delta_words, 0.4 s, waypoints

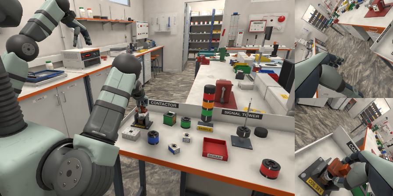R -45 423 837, 0 100 0, 36 0 93, 31, tips 13 18 104, 20 62 105, 6 62 105, -8 34 52. L -324 59 861, 0 100 0, -43 0 -90, 81, tips 13 10 103, 18 -89 104, 3 -89 105, -11 -90 102. Base. Camera 521, -1 39 92, 100 3 0

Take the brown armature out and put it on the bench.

R right 55 up 28 near 36 tipaway 0 close 15t500513497i499493499m500491498r500500497 L right 0 tipaway 0 B500500500
